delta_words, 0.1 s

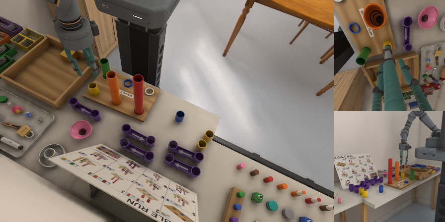R -239 613 508, 0 100 -2, 7 -2 -100, 49. Base. Camera 791, 9 87 49, 99 -11 0

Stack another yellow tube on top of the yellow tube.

R right 18 up 49 away 1 cw 1 B500500500
